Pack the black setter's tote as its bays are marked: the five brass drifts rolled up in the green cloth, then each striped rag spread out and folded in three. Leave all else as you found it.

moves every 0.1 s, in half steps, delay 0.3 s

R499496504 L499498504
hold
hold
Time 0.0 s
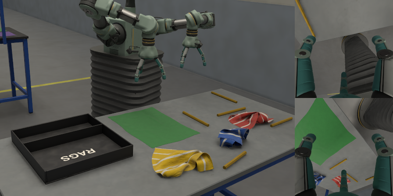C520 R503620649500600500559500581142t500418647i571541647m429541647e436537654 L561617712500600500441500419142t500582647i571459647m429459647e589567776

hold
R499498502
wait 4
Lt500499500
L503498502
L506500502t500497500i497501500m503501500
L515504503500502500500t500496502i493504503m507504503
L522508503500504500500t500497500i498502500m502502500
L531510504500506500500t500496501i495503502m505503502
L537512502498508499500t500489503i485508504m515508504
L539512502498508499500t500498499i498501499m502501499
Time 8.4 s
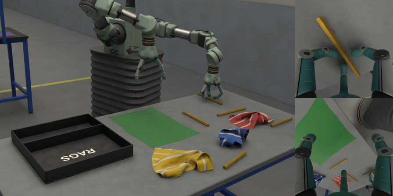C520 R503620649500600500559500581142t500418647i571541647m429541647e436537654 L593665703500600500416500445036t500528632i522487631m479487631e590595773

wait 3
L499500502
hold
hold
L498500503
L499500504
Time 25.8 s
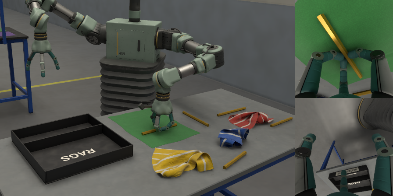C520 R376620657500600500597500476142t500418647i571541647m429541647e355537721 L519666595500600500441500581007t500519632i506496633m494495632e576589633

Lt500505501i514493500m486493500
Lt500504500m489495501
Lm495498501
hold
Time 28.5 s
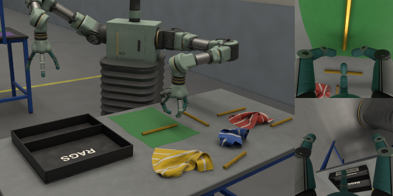C520 R376620657500600500597500476142t500418647i571541647m429541647e355537721 L537652609500600499405500531040t500528632i524486632m476486633e597584646

L548496540503456499500
L548496540501456498500
L548496540500456500500
L548494540500454500500
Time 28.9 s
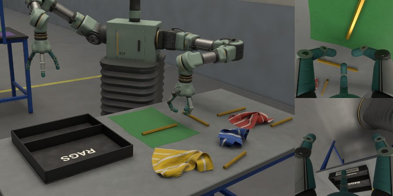C520 R376620657500600500597500476142t500418647i571541647m429541647e356537720 L546652616500600499400500503040t500528632i524486632m476486633e606585656

L549494542500454500500
L548494540500456500500
L547498538500456500500
L544504536500458500500
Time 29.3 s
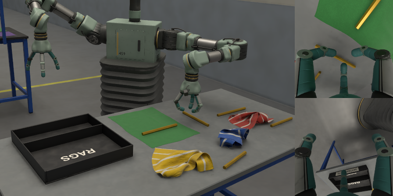C520 R376620657500600500597500476142t500418647i571541647m429541647e356537720 L553651621500600500402500481040t500528632i524486632m476486633e610586662

L535520530500464500500
L524536522500474500500
L513544513500484500500
L506542506500490500500
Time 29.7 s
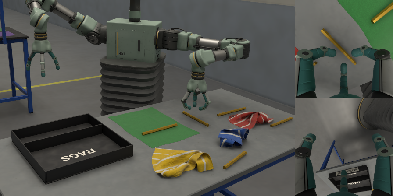C520 R376620657500600500597500476142t500418647i571541647m429541647e356537720 L562652628500600500411500454040t500528632i524486632m476486633e617587673

L502532504
L501522503500496500500
L501512503
hold
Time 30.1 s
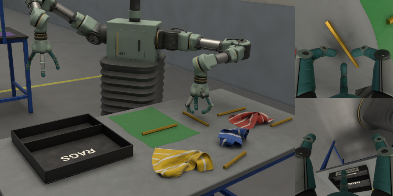C520 R376620657500600500597500476142t500418647i571541647m429541647e356537720 L564658630500600500416500446040t500528632i524486632m476486633e618588675

hold
hold
hold
L499502502
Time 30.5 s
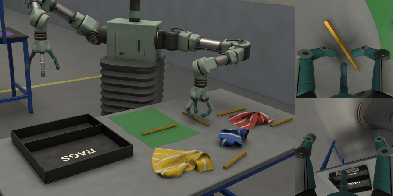C520 R376620657500600500597500476142t500418647i571541647m429541647e356537720 L564661630500600500417500445040t500528632i524486632m476486633e618589674

L499508502t500499500
L498518503
L497526505501500498500
L497526505
L498520503
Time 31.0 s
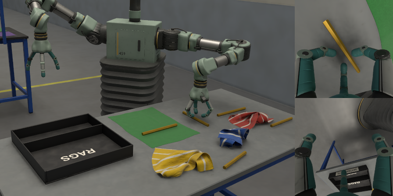C520 R376620657500600500597500476142t500418647i571541647m429541647e356537720 L564663630500600500417500445040t500528632i524486632m476486633e617590674

L498512503
hold
hold
hold
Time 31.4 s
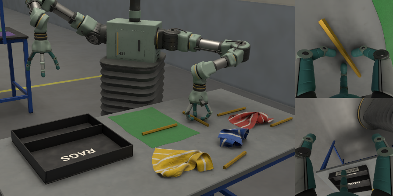C520 R376620657500600500597500476142t500418647i571541647m429541647e356537720 L564666630500600500417501445040t500528632i524486632m476486633e617590673

hold
Lt500495500i496503500m505503500
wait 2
Lt500497500i496502500m505503500
Li496502500m505503500
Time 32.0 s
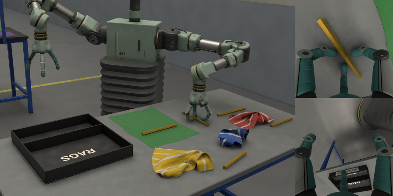C520 R376620657500600500597500476142t500418647i571541647m429541647e356537720 L564667630500600500417501445038t500527632i524486632m477486633e617591673

Lt500497500i496502500
Lt500497500i496502500m505503500
Lt500496500i496502500m505503500
Lt500496500i496502500
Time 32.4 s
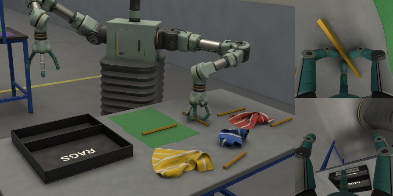C520 R376620657500600500597500476142t500418647i571541647m429541647e356537720 L564667630500600500417501445026t500522632i519489633m483490633e617591673

Lt500501500i496503500m505503499
Li496503500m505504499
L502500501i496503500m505504499
Li495503500m505504500
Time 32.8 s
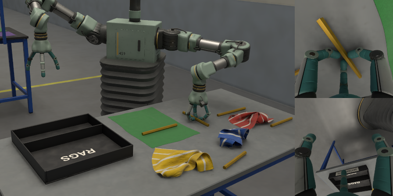C520 R376620657500600500597500476142t500418647i571541647m429541647e356537720 L564667630500600500417500445017t500518633i514491633m487492633e617591673

Li495503500m505503500
L499500502i495503500m505503500
Li495503499
L499500502t500496498i497502497m503503497
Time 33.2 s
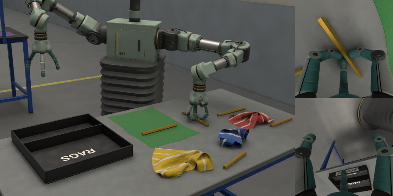C520 R376620657500600500597500476142t500418647i571541647m429541647e356537720 L564667630500600500417500445012t500521633i510494633m492495633e617591673

Lt500493497i493504494m506505494
Lt500494497i495503495m505504495
Lt500495498
L501498503
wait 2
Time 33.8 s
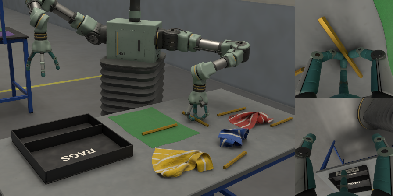C520 R376620657500600500597500476142t500418647i571541647m429541647e356537720 L564667630500600500417500445008t500520633i508495633m494496633e617591673

hold
L499500502
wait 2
L499496502
L501494503
L501488503
L501484503
L499480502
L499478502
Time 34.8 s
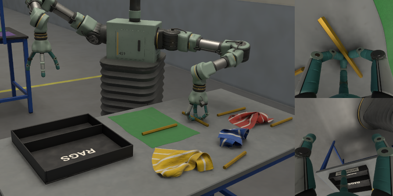C520 R376620657500600500597500476142t500418647i571541647m429541647e356537720 L564667630500600500417500445008t500520633i508495633m494496633e617591673

L499476502499498502500
L499476502
L500478500
L502482501
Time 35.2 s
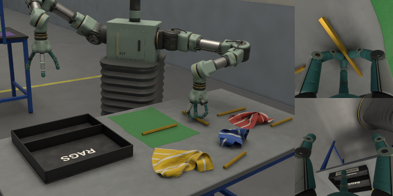C520 R376620657500600500597500476142t500418647i571541647m429541647e356537720 L564665630500600500417501445007t500519633i507496632m494496633e617590673

hold
hold
hold
L499496502
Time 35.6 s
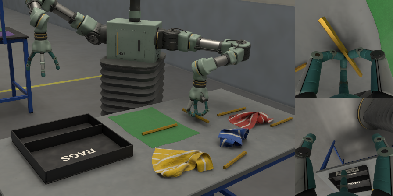C520 R376620657500600500597500476142t500418647i571541647m429541647e356537720 L564661630500600500417500444007t500519633i507496632m494496633e617590674

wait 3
L497490501500498500500
L496482499500496500500
L491466496500490500500
L487454491500484500500
L476448482498476499500
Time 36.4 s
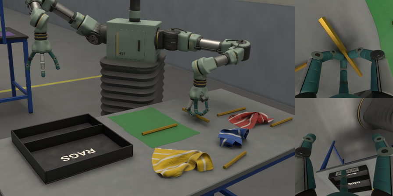C520 R376620657500600500597500476142t500418647i571541647m429541647e356537720 L564661630500600500417500444007t500519633i507496632m494496633e617589674

L469450475498468499500
L463464469500462500500
L462478466500458500500
L461492465500456500500
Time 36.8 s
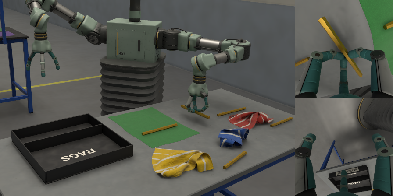C520 R376620657500600500597500476142t500418647i571541647m429541647e356537720 L562655629500600500422500437007t500519633i507496632m494496633e617588672

L459496464500456500500
L457498463500456500500
L457498463500456500500
L457500463500456500500
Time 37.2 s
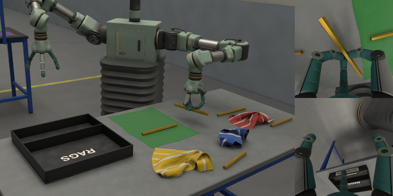C520 R376620657500600500597500476142t500418647i571541647m429541647e356537720 L556651623500600500438500422007t500519633i507496632m494496633e612588665

L459500464498456499500
L459500464498456499500
L459498464498456499500
L457498463499456502500
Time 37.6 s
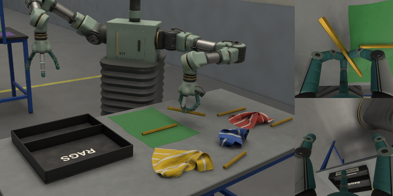C520 R376620657500600500597500476142t500418647i571541647m429541647e356537720 L549651616500600500459500409007t500519633i507496632m494496633e606589657

L459498464499456502500e455502456
L459500464500456500500
L460500462500456500500
L458498461498458499500
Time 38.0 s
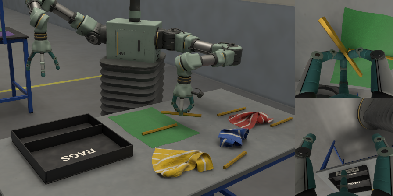C520 R376620657500600500597500476142t500418647i571541647m429541647e356537720 L542652610500600500483500401007t500519633i507496632m494496633e600590650

L460498462497456501500
L459498464497456501500
L459498464500456500500
L459500464500456500500
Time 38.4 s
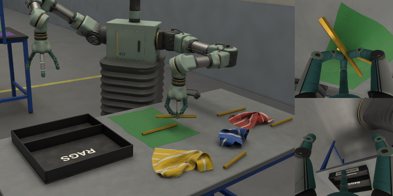C520 R376620657500600500597500476142t500418647i571541647m429541647e356537721 L536653604500600500508500400007t500519633i507496632m494496633e593591644

L459500464500458500500
L462508466500458500500
L468514472498462499500
L477528480497470501500
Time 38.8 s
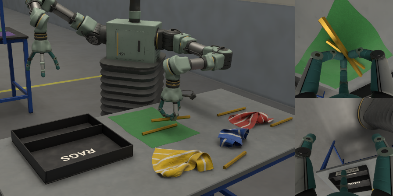C520 R376620657500600500597500476142t500418647i571541647m429541647e356537721 L529653597500600500532500405007t500519633i507496632m494496633e586593638

L486540489497480501500
L495544497499488502500
L500540500500492500500
L502528501
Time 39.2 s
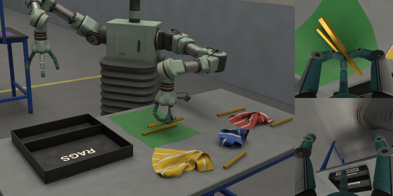C520 R376620657500600500597500476142t500418647i571541647m429541647e356537721 L523655592501600500552500415007t500519633i507496632m494496633e580595635

L502518501
hold
L501502503
hold
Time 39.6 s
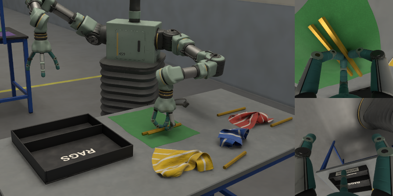C520 R376620657500600500597500476142t500418647i571541647m429541647e356537721 L523663591500600500557500418007t500519633i507496632m494496633e578600634

hold
hold
hold
L502498501
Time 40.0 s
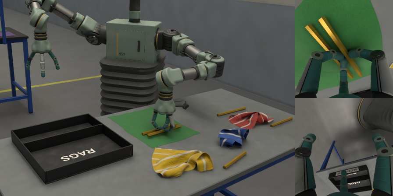C520 R376620657500600500597500476142t500418647i571541647m429541647e356537721 L523664591500600500557500418007t500519633i507496632m494496633e578600634

L502500501
L503502499
L503504499
L503504499
L503504499
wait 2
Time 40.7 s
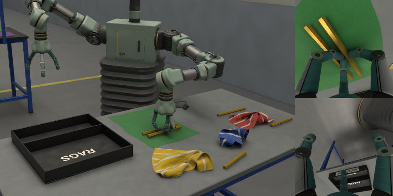C520 R376620657500600500597500476142t500418647i571541647m429541647e356537721 L523665591500600500557500418007t500519633i507496632m494496633e578601635

hold
hold
L501498503i497502497m503503496
Lt500498499i502499499m498499498
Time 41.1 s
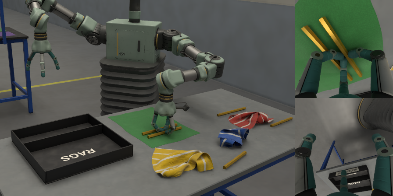C520 R376620657500600500597500476142t500418647i571541647m429541647e356537721 L523666590500600500557500418007t500519633i507496632m494496633e578601635

Lt500499500i507496500m492496500
Li509495500m490495500
Li509496500m490495500
Li507497500m492496500
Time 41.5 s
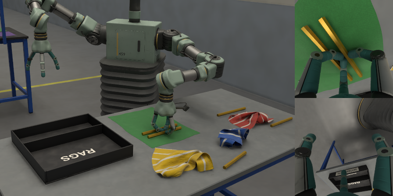C520 R376620657500600500597500476142t500418647i571541647m429541647e356537721 L523666590500600500557500418009t500519632i508495632m493495632e578601635

Li503499501
Li500500501
hold
Lm499500501
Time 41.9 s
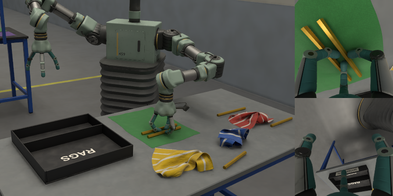C520 R376620657500600500597500476142t500418647i571541647m429541647e356537721 L523666591500600500557500418023t500519633i518490632m482490632e578601635

Li499500500m500500501
Lm501500501
hold
Lm502501500
hold
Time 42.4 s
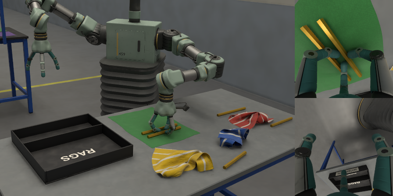C520 R376620657500600500597500476142t500418647i571541647m429541647e356537721 L523666591500600500557500418023t500519633i517491633m481490633e578601635

hold
L502492501
L502484501t500501500
L502470501501502503500
L501458503t500502500i502499500m499499500
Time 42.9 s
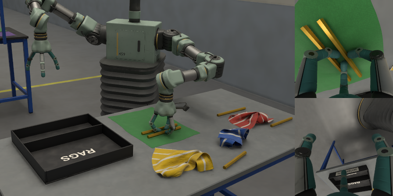C520 R376620657500600500597500476142t500418647i571541647m429541647e356537721 L523666591501600500557500418022t500519633i516491633m483491633e578601635

L504442505
L511432509
L530438524t500501500
L552454541t500501500m499499500
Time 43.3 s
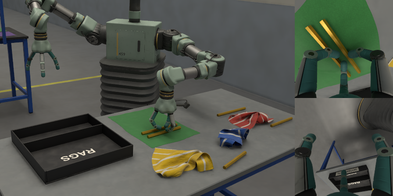C520 R376620657500600500597500476142t500418647i571541647m429541647e356537721 L523662590500600500556500417023t500520633i517490633m483490633e579600635

L574472555
L585486564t500502500i501499500m498499500
L590492568
L590496571i502499500
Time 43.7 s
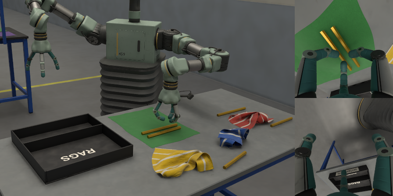C520 R376620657500600500597500476142t500418647i571541647m429541647e356537721 L528653594499600500556500417026t500521633i518490633m482489633e583594637

L592496572
L592496572t500501500m499500500
L595494574
L597494575t500502500i501499500m498499500
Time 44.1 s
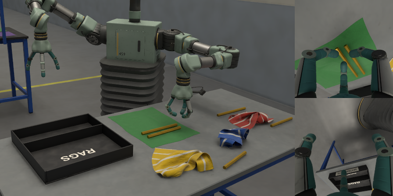C520 R376620657500600500597500476142t500418647i571541647m429541647e356537721 L544652606499600500556500417029t500523633i520489633m480489633e600593650

L600494577
L602496578i502499500
L602496578
L600496577t500501500m499499500
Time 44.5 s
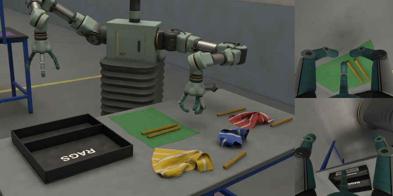C520 R376620657500600500597500476142t500418647i571541647m429541647e356537721 L558651617499600500556500417032t500524633i520488633m479488633e610592662

L599494576
L595494574t500502500i501499500
L593494573
L589494572i501499500m499499500
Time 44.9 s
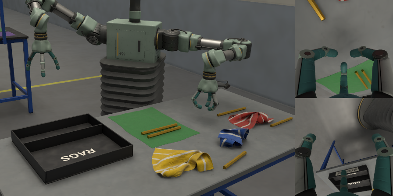C520 R376620657500600500597500476142t500418647i571541647m429541647e356537721 L575651629499600500556500417034t500525633i522487633m478487633e620589680

L588496569
L587496568t500501500i501499500m499499500
L585496564
L580496564t500501500i502500499m499500499
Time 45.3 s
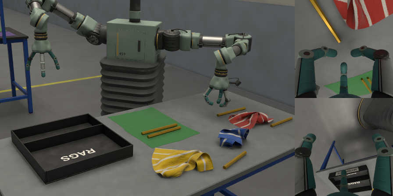C520 R376620657500600500597500476142t500418647i571541647m429541647e356537720 L590650640499600500556501417037t500527632i523487633m477487633e625585699

L577502562t500501500e498488580
L571510556i501500500
L552528541
L530544527
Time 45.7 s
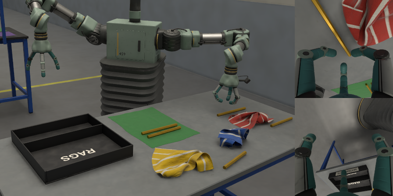C520 R376620657500600500597500476142t500418647i571541647m429541647e356538720 L604650651499600500556501417039t500528632i524486632m476486633e627581715

L513548513
L504544505
L501532503
L499522502
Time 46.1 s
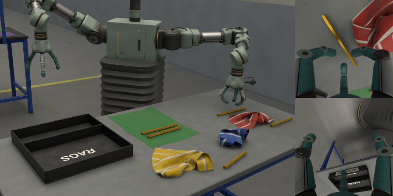C520 R376620657500600500597500476142t500418647i571541647m429541647e355537720 L612655657499600500556501417040t500528632i525486633m476486632e626580724

hold
hold
hold
hold
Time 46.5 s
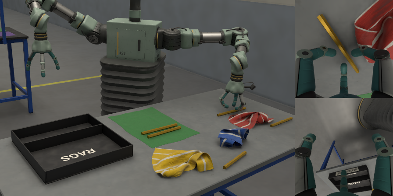C520 R376620657500600500597500476142t500418647i571541647m429541647e355537720 L612661657499600500556501417040t500528632i525486633m476486632e626581723

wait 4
L496502502
L495508504i499500500
L494518506
L496524507498500499500
L496524507
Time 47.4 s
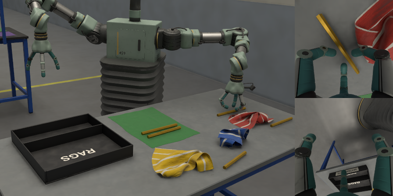C520 R376620657500600500597500476142t500418647i571541647m429541647e355537720 L612662657499600500556501417040t500528632i525486633m476486632e626581723

L496520507
hold
hold
hold
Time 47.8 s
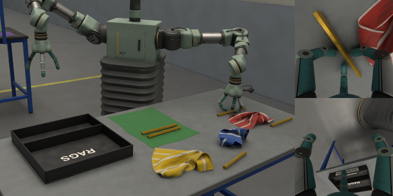C520 R376620657500600500597500476142t500418647i571541647m429541647e355537720 L611666658500600500556500417040t500528632i524486633m476486632e626582722

L499498502
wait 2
Lt500495500i496503500m504502500
hold
Lt500495500i496503500
Lt500497500i496502500m504502500
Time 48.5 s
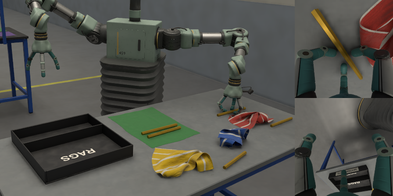C520 R376620657500600500597500476142t500418647i571541647m429541647e355537720 L611667658500600500556500417040t500528632i524486633m476486632e626582722

Lt500497500i495502500m504502500
Lt500497500i495502500m504502500
Lt500497500i496502500m504502500
Lt500497500i496503500m504502500
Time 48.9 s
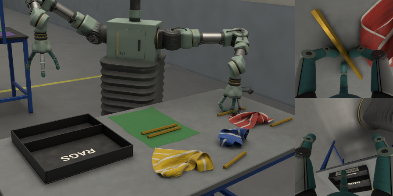C520 R376620657500600500597500476142t500418647i571541647m429541647e355537720 L611667658500600500556500417029t500523632i520489633m480488632e626582722

Lt500501500i496503500m504502500
Li496503500m504503500
Li495503500m504503500
L499498502i495503499m504503500
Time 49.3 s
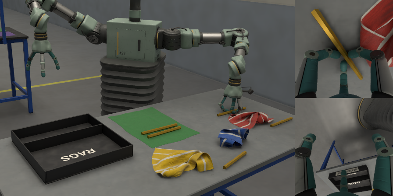C520 R376620657500600500597500476142t500418647i571541647m429541647e355537720 L611667658500600500556500417019t500519633i514492633m485491632e626582722

L499500502i495503499m504502500
Li495503499m504503500
Li496503500m504503500
L499500502i496503500m504503500
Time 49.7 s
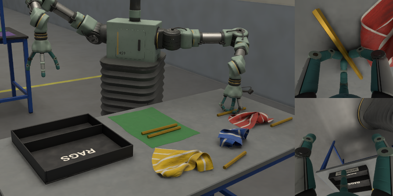C520 R376620657500600500597500476142t500418647i571541647m429541647e355537720 L611667658500600500556500417014t500521633i510494633m489494633e626582722

Li496503500m505503500
Li495503499m505503499
L502500501i494503499m506503499
Li494503498m506504498
